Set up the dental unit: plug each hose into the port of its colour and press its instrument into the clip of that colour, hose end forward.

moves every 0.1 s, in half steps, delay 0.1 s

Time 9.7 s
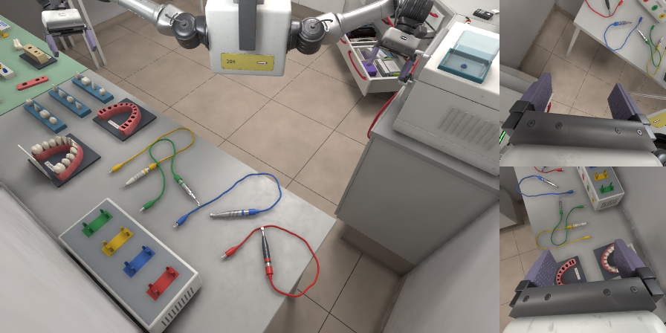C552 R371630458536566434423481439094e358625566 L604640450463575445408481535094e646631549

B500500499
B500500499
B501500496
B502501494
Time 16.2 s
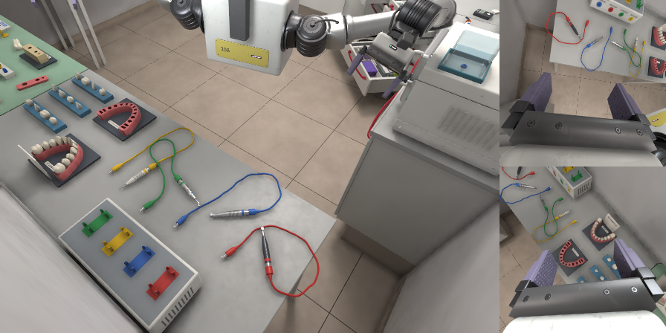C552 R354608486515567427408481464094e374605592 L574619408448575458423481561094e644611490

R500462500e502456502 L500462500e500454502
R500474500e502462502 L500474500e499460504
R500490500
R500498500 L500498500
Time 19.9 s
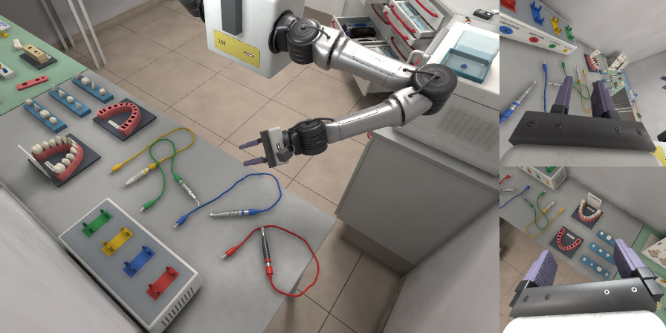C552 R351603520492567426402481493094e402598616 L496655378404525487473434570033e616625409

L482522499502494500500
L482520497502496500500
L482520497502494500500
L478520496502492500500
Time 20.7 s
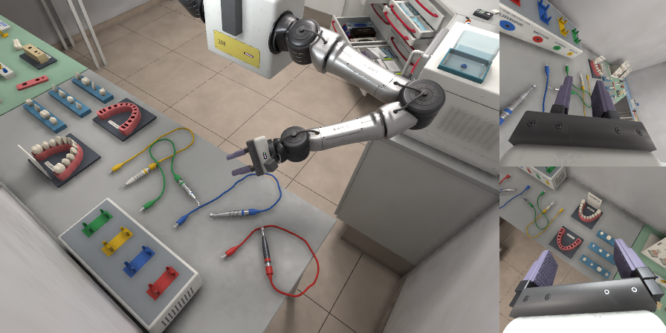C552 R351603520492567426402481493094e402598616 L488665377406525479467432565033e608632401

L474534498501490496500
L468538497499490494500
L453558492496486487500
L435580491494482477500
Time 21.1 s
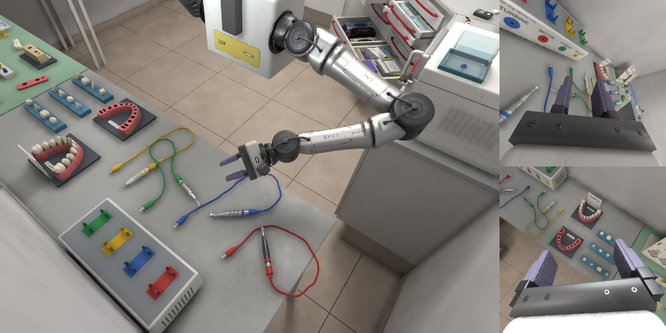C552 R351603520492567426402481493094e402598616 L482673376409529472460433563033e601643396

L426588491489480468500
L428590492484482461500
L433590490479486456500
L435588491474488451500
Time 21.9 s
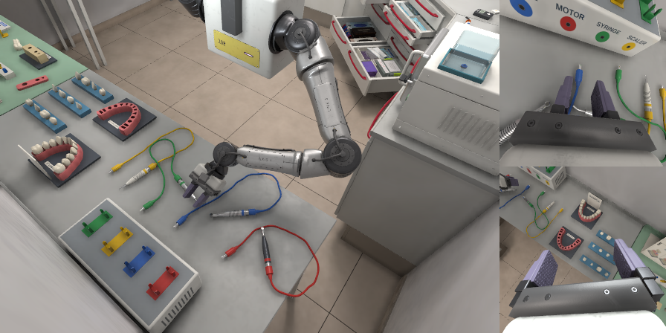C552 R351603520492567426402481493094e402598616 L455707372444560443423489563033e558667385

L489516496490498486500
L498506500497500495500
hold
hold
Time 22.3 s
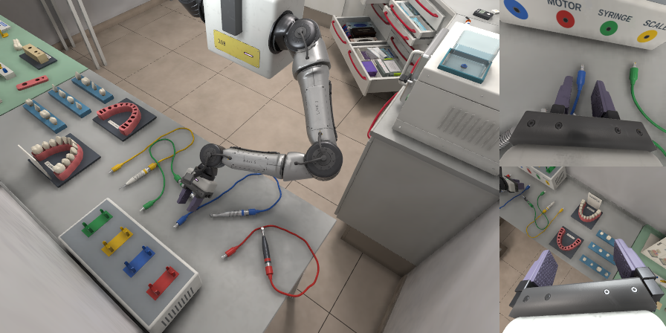C552 R351603520492567426402481493094e402598616 L452710372451562438422500562033e554668384

L487516483
L477534470502502500500
L476538472
L485532481
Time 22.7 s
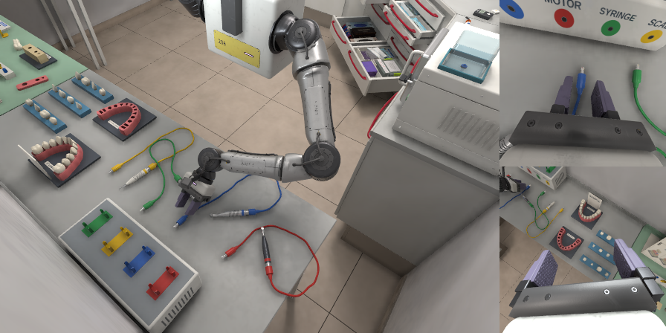C552 R351603520492567426402481493094e402598616 L449715368450562439422500563033e551670385

L493528491
L497524495
L498514498
hold
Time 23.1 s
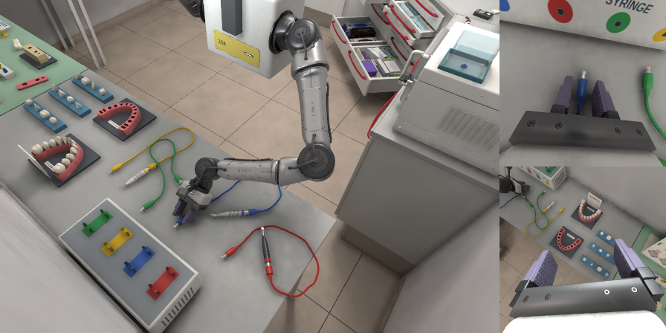C552 R351603520492567426402481493094e402598616 L448720366450562439422500563033e549672386

hold
L500500500500500500466
hold
hold
hold
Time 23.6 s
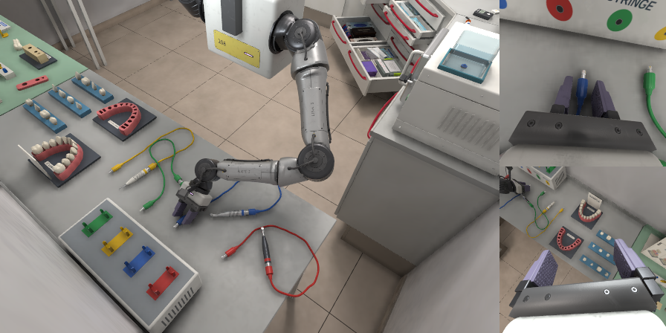C552 R351603520492567426402481493094e402598616 L448721366450562439422500563025e549672386

hold
hold
hold
hold
L510470479
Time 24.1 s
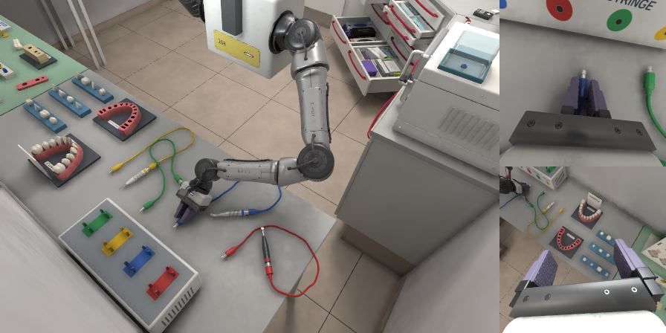C552 R351603520492567426402481493094e402598616 L448721366450562439422500563016e549672386

L522442457500498500500
L537444427
L548470409500496500500
L552490399
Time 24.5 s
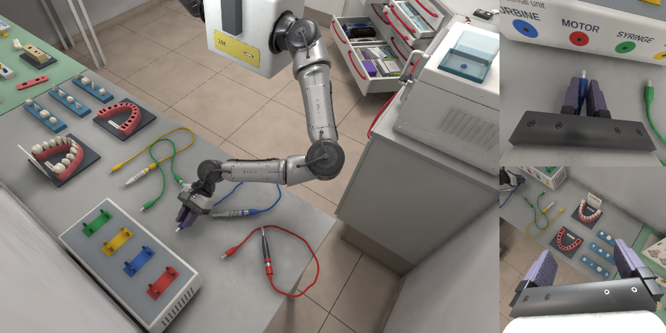C552 R351603520492566426402481493094e402598616 L453712355451562439422500562016e554666383

L552498401
L546500411500498500500
L539500428
L521500459498498500500
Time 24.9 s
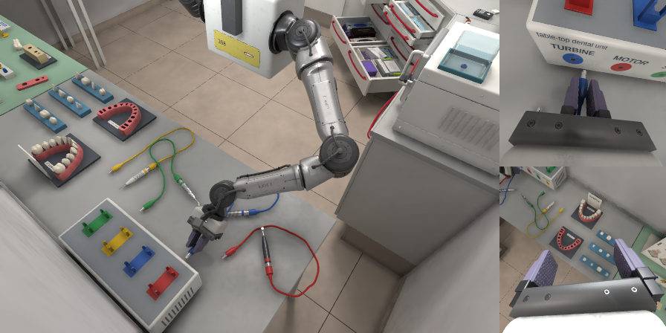C552 R351603520492566426402481493094e402598616 L464711334452562438421499561016e562659382

L509502485
hold
hold
hold
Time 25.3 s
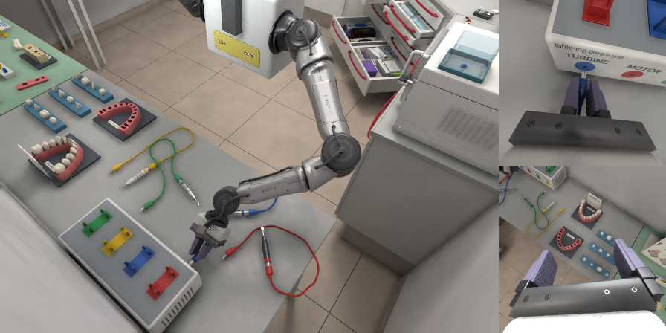C552 R351603520492567426402481493094e402598616 L465711332453562437420500560016e562659382

L497498495
L491498492
L488498488
L488498486
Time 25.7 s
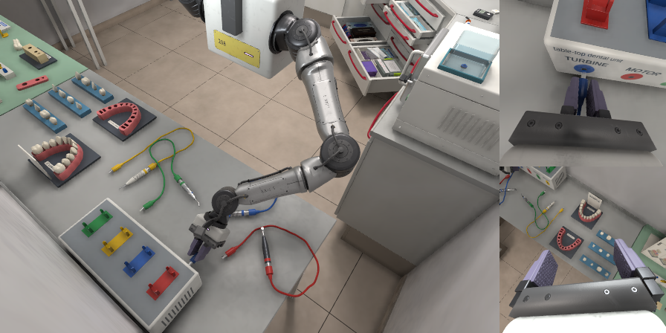C552 R351603520492567426402481493094e402598616 L464711331452562437420500560016e561659382

L489498484500500502500
L487496483
L485494479
L482492477495500503500
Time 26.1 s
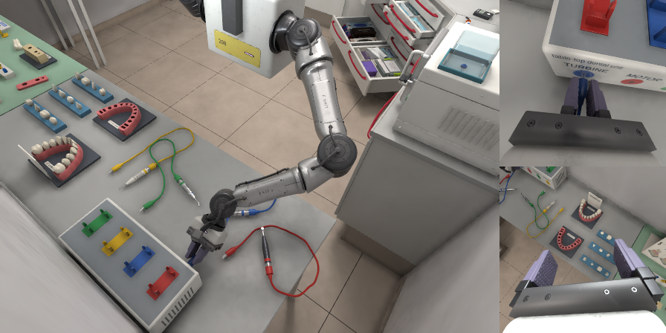C552 R351603521493567426402481493094e402598616 L462711329452562438420499560016e559659381

L480490474
L477488470493500505500
L474486465
L472484463
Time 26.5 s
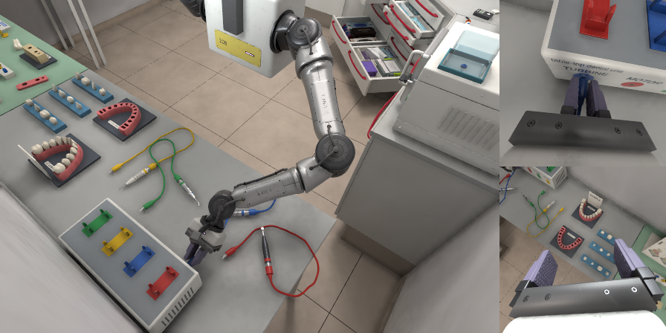C552 R351603521493567426402482493094e402598616 L462711328452562437420500560016e557658381

hold
L477482470493500507500
hold
hold
L487490483497500504500
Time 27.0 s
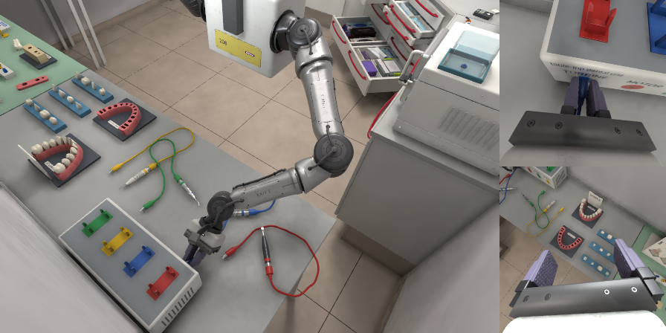C552 R351603521493567426402482493094e402598616 L461711328453562437420500560016e556658380

L495496495500500502500
L498498500500500500500
L498498502500500500518
L498498502
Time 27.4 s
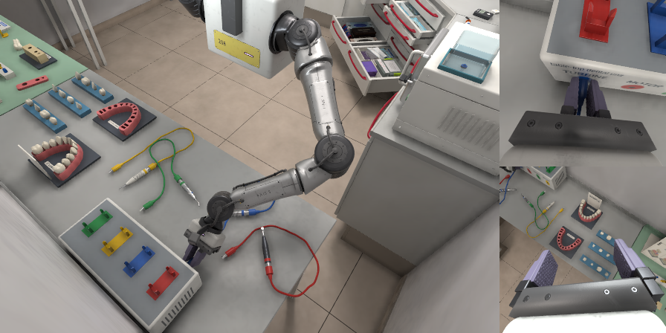C552 R351603520492567426402481493094e402598616 L461711328453562438420500560016e557658381

hold
hold
hold
L502502500
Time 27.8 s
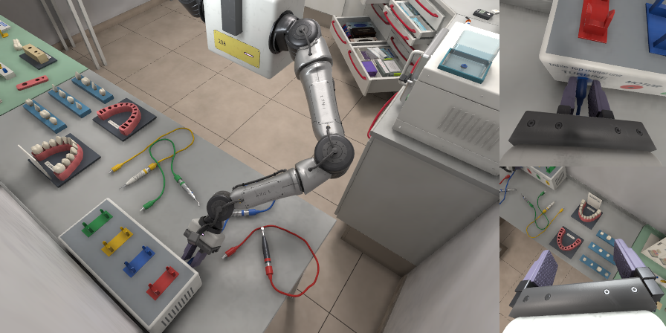C552 R351603520492567426402481493094e402598616 L461711328452562438420500560031e557658381

hold
hold
hold
L520474516
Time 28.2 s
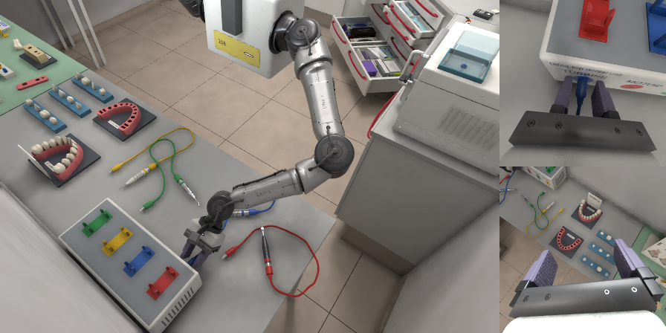C552 R351603520492567426402481493094e402598616 L461711328453562438420500560034e557659381

L542452530500504500500
L572464539500514500500
L590500544500522500500
L599520548500526500500
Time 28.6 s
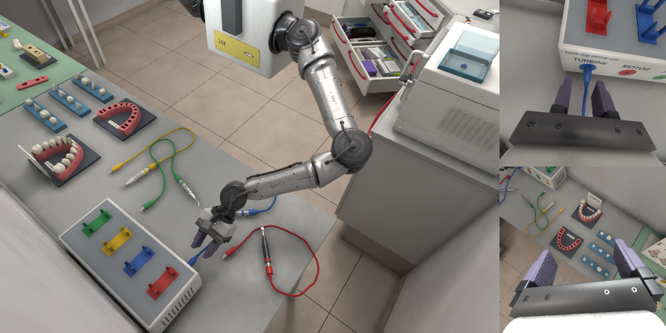C552 R351603520493566426402481493094e402598616 L474705335448562442426500567034e573653383

L598526545500528500500
L589522540500526500500
L572518531502520500500
L541510519502512500500
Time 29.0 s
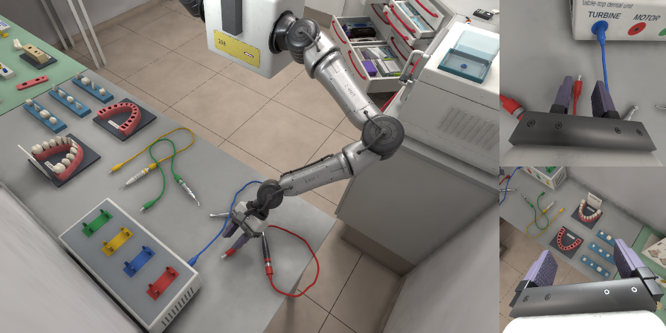C552 R351603520493566426402481493094e402598616 L491709343439562451437500578034e588648388

hold
hold
hold
L484518487498498500500
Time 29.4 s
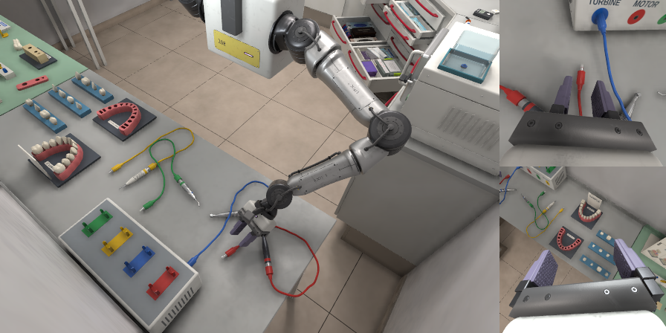C552 R351603520492566426402481493094e402598616 L494710345437562453440499580034e592646390

L471534479
L467538480500498500500
L478530486
L491528492
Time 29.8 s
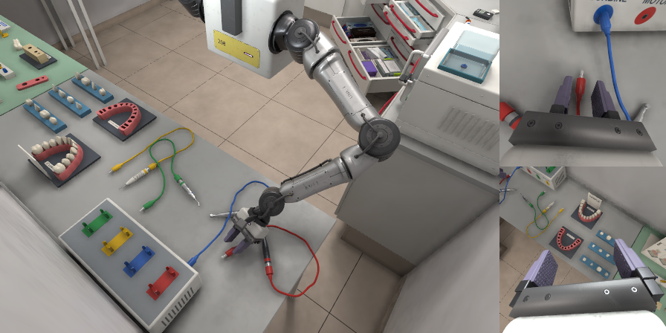C552 R351603520492567426402481493094e402598616 L488717341438562452439500579034e586651388

L497526495
hold
L498504498
hold
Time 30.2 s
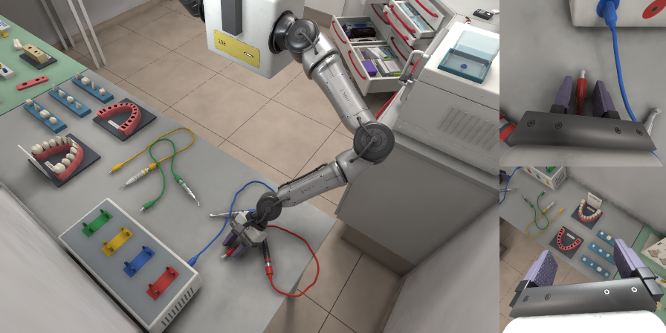C552 R351603520492567426402481493094e402598616 L488720340438562452439500579034e584654388

L500500500500500500466
L500500500
hold
hold
hold
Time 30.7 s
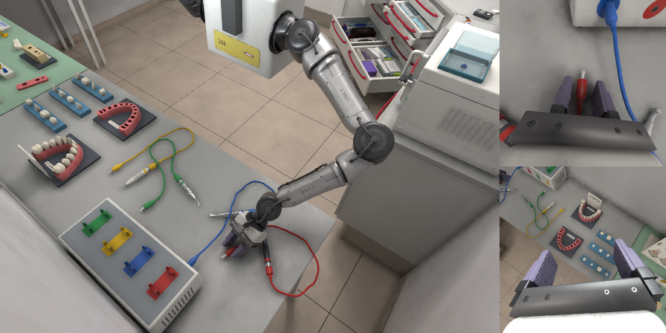C552 R351603520492567426402481493094e402598616 L488720340438562452439500579025e584654388

hold
hold
hold
hold
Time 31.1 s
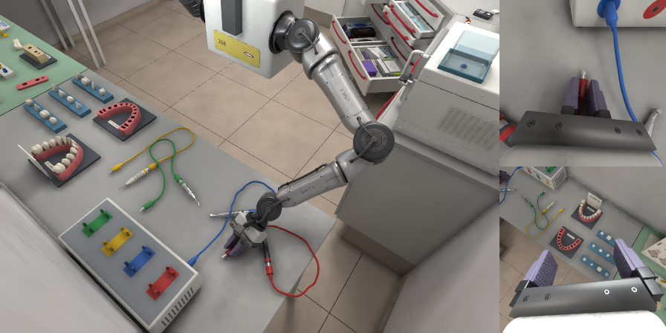C552 R351603520492567426402481493094e402598616 L488720340438562452439500579016e584654388

hold
L490464500500494500500
L475430502500490500500
L450416506500486500500
L425430509500484500500
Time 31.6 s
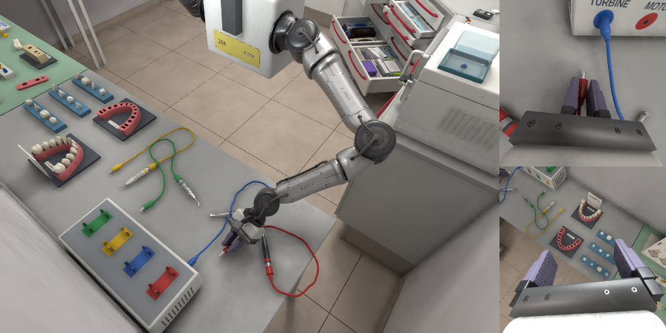C552 R351603520492567426402481493094e402598616 L485711340440562449435500576016e583650386

L402454514500484500500
L392480516500484500500
L389504517500484500500
L396522516498484500500
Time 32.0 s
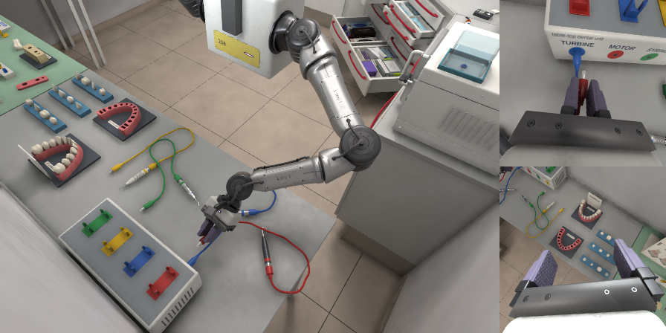C552 R351603520492567426402481493094e402598616 L465703343447562443427500568016e565656381

L410536515498484500500
L429542512500486502500
L461528505
L487510502500498500500
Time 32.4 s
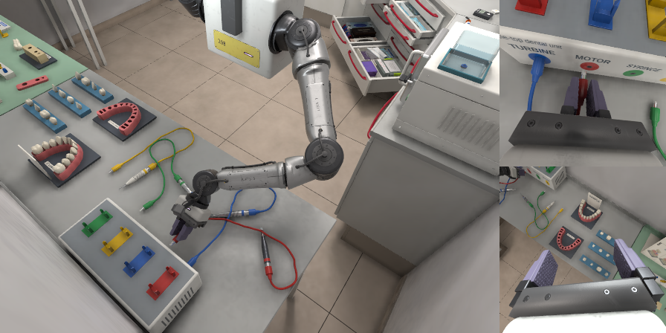C552 R351603520492567426402481493094e402598616 L448710346452562438421500561016e550663382

L502500498
hold
hold
L497500495
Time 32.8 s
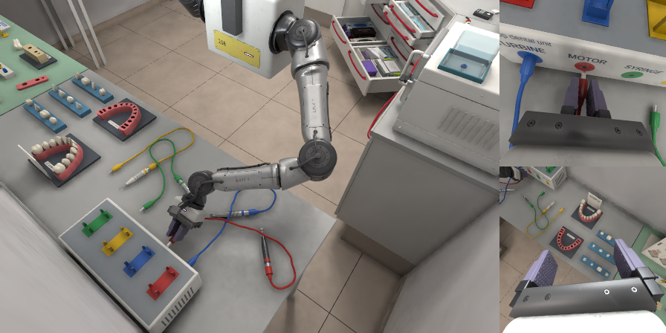C552 R351603520492567426402481493094e402598616 L447711346453562437420500560016e548664382

L494500489
L490498486
L488498486
L486498485500500502500
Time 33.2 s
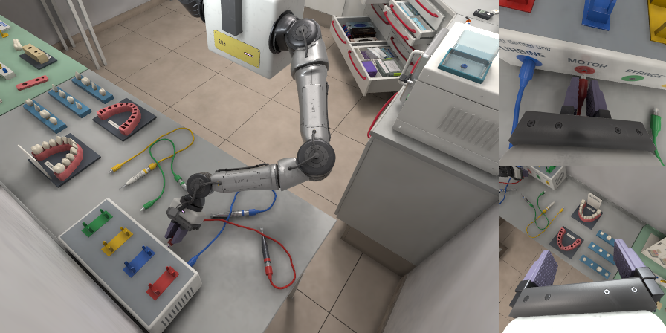C552 R351603520492567426402481493094e402598616 L445711344453562437420500560016e546664382

L487496483
L485494481498500502500
L482492477495500503500
L480490474
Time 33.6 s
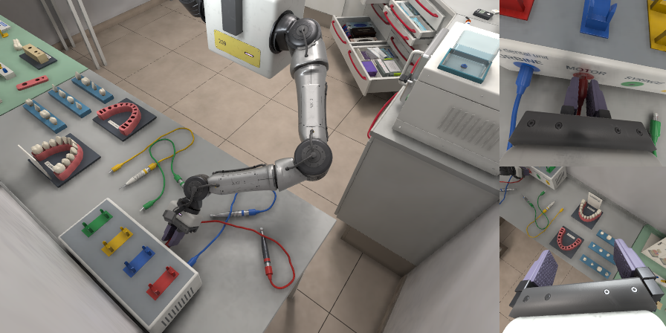C552 R351603521493567426402481493094e402598616 L444711342453562437420500560016e544664382

L475486467493500505500
L472484465
L475482467493500507500
L473482467
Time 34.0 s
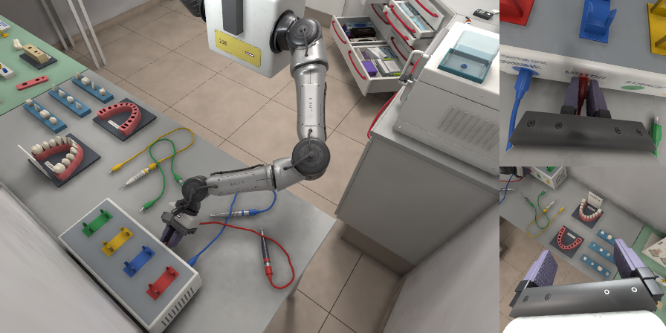C552 R352603521493567426402482493094e402598616 L443711341453562437420500560016e542664382

L473482467493500507500
hold
hold
L485490481497500504500
L495498495500500500500
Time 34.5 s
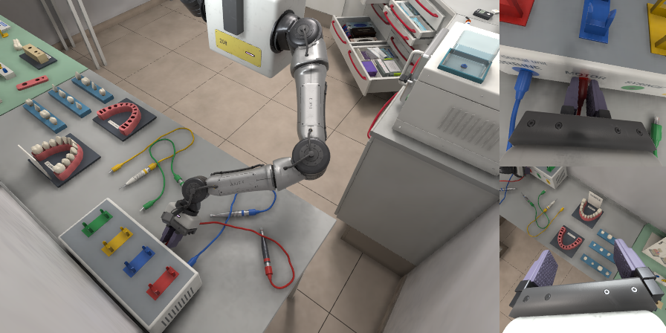C552 R351603521493567426402482493094e402598616 L443711341453562437420500560016e543664382

L498500500
L500500502500500502518
hold
hold
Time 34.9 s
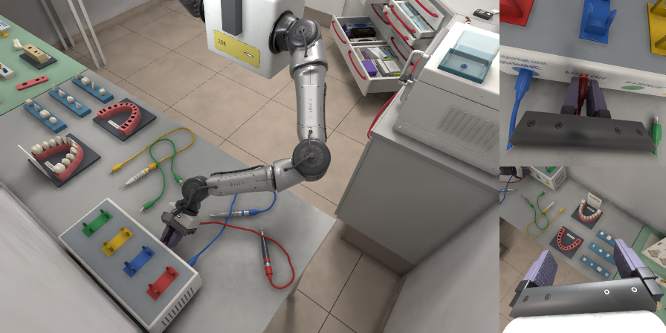C552 R351603520492567426402481493094e402598616 L443711341453562437420500560021e544664382

hold
hold
hold
hold
hold
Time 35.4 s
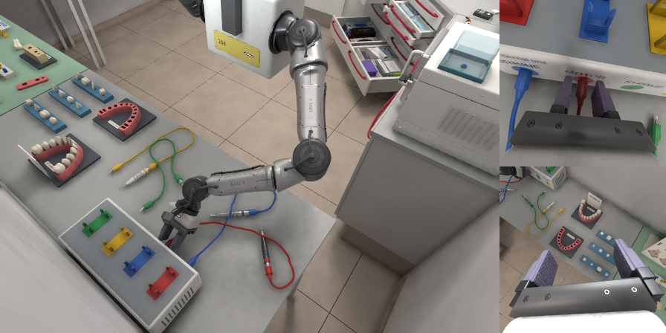C552 R351603520492567426402481493094e402598616 L443711341452562437420500560034e544664382

L503470521
L500446545500502500500
L482452570500506500500
L460480591500510500500
L446498602500512500500
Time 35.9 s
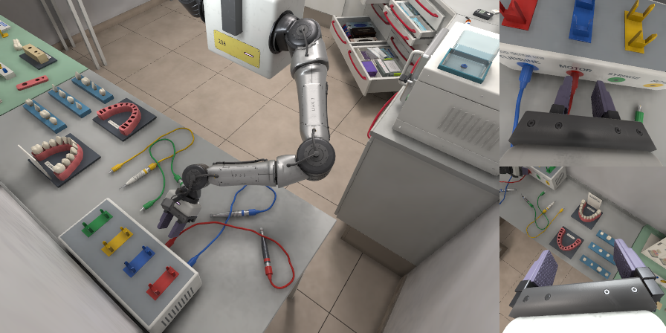C552 R351603520493566426402481493094e402598616 L441703352451562438422500562034e543663381

L446508602500510500500e452518510
L448518599498510502500
L449524597498512502500
L452532587500510500500
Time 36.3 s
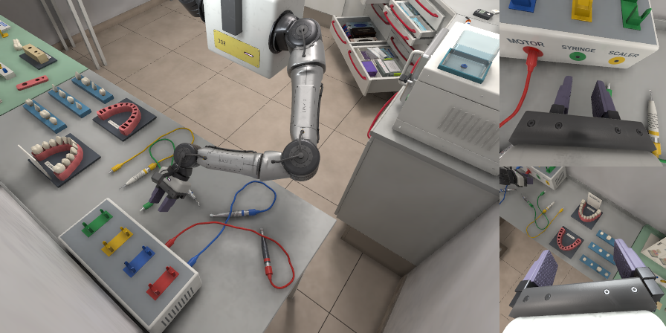C552 R351603520492567426402481493094e402598616 L430705373446560442427500568034e533668384

L461532572500508500500
L479524541
L494510513
L500500500500502500500
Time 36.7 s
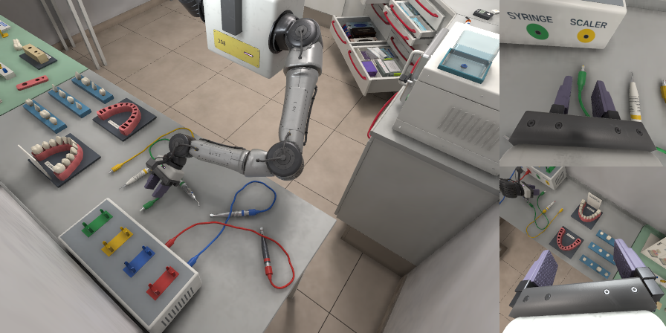C552 R351603520492567426402481493094e402598616 L423710385443560444430500572034e528672387

hold
hold
L486518485
L474532473
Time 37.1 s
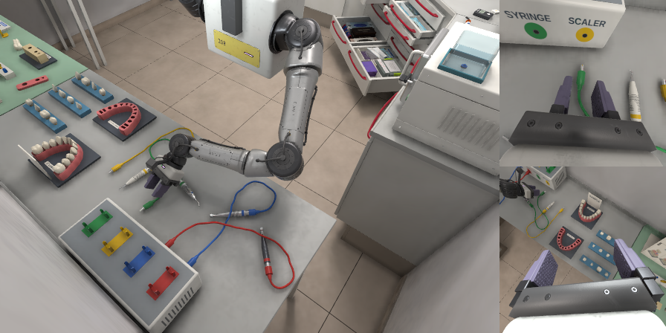C552 R351603520492567426402481493094e402598616 L423711385442560445431500572034e527672388

L472536475
L482530485
L491528492
L497526495
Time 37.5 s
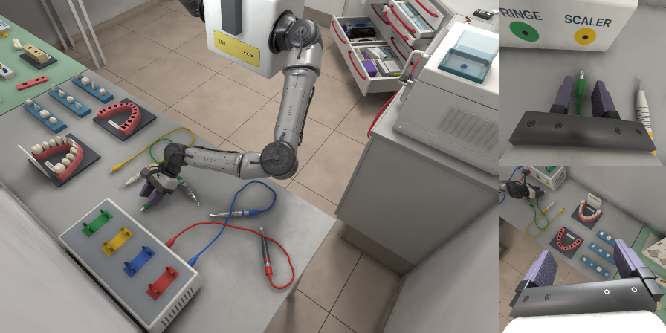C552 R351603520492567426402481493094e402598616 L418718380443560445431500572034e523674390

L496514497
hold
L500500498500500502466
L500500500
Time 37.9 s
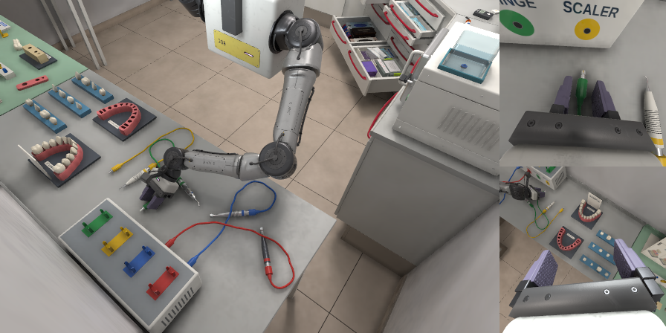C552 R351603520492567426402481493094e402598616 L418720380442560445431500572034e523675390

hold
hold
hold
hold
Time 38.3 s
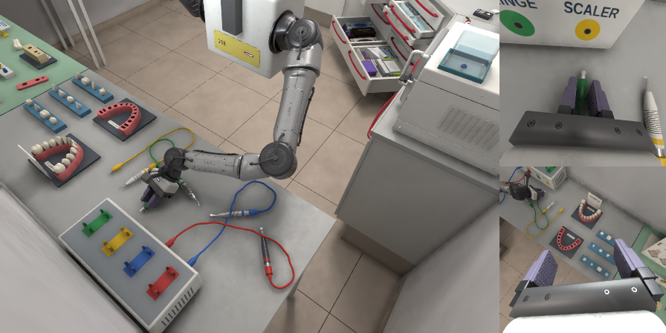C552 R351603520492567426402481493094e402598616 L418720380442560445431500572017e523675390

hold
hold
L509470485500494500500
L518444465500488500500
L531446436500484500500
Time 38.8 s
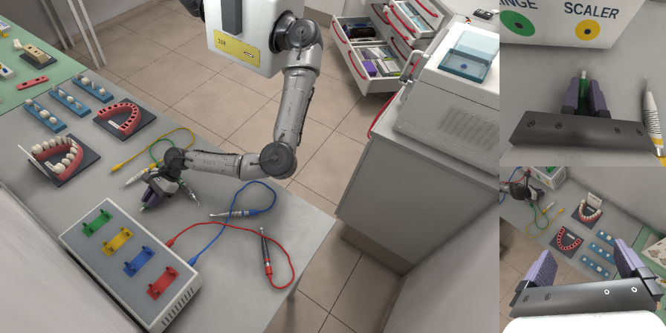C552 R351603521492567426402481493094e402598616 L419717378443560443429500570016e524673388

L543470418500484500500
L544488420500484500500
L538498433500486500500
L521500461
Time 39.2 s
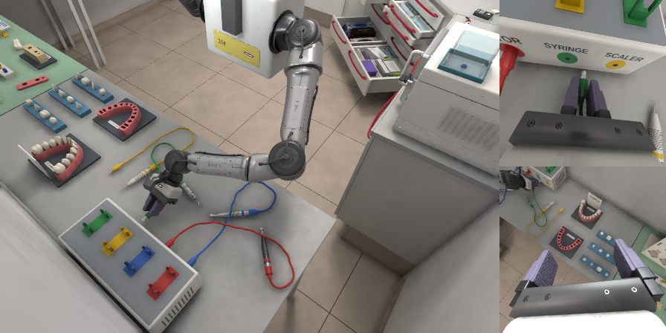C552 R351603520492566426402481493094e402598616 L426711365449560438422500563016e530669385

L507500485
hold
hold
L496500497
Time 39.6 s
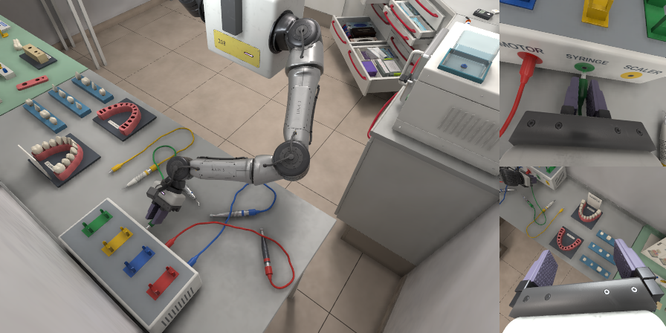C552 R351603520492567426402481493094e402598616 L429711360451560436420499560016e531669385

L491500492500500498500
L490498488
L488498486500500500500
L489498484
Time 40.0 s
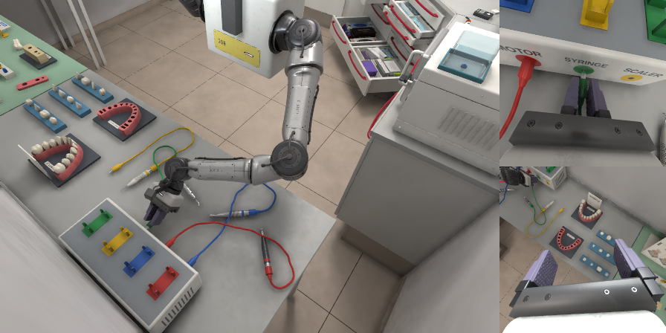C552 R351603520492567426402481493094e402598616 L427711358452561436420500560016e530668385

L487496483498500502500
L483494479
L480492474495500503500
L478488472495500505500
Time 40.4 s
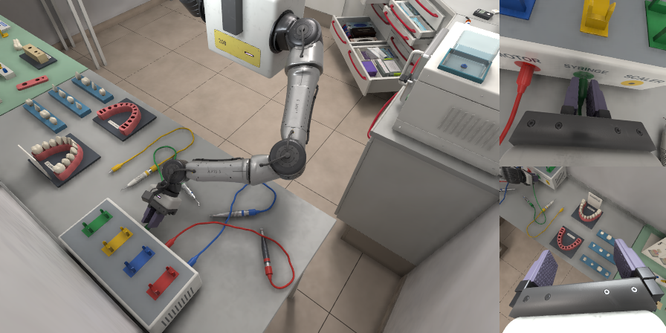C552 R351603521493567426402481493094e402598616 L426711356452560436420500560016e528668385

L474486465
L470484462493500505500
L470482460
L474482465493502507500
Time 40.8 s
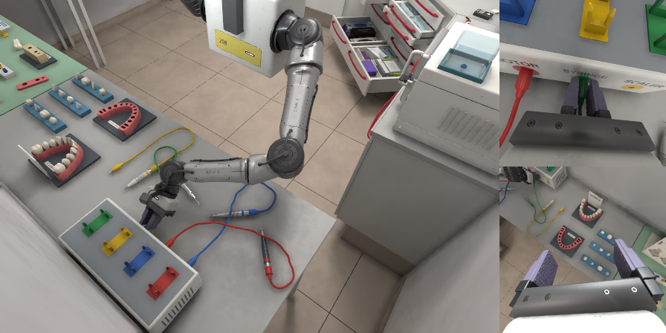C552 R351603521493567426402482493094e402598616 L425711355453560436420501560016e526667385

hold
hold
hold
L485490481495500503500
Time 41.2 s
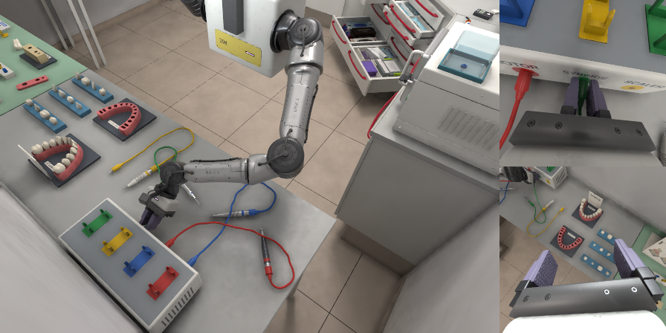C552 R352603521493567426402482493094e402598616 L425711355452560436420500560016e526667385

L495498495500500502500
L498498500
L500500502500500502518
hold
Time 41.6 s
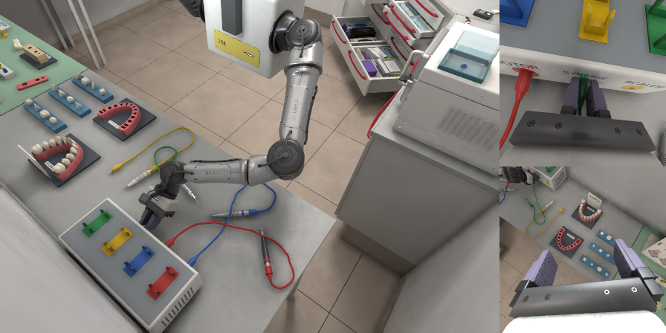C552 R351603520492566426402481493094e402598616 L425711355452560436420500560016e527668385

hold
L500500502500500500500
L502500502
hold
